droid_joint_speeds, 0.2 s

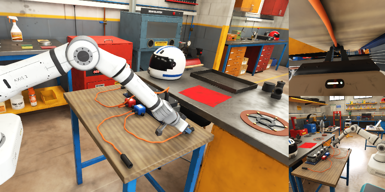R joints 10 60 73 99 13 70, 881 -91 20, 76 9 -64, -12 99 0, 21. Torso joints 453. Base. Camera 338 -698 530, 40 82 -41, 91 -41 8

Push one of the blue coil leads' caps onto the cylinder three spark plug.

[-0.02, -0.13, 0.00, -0.78, 0.00, 0.42, 0.99, 0.000, 0.000, 0.000, 0.00]
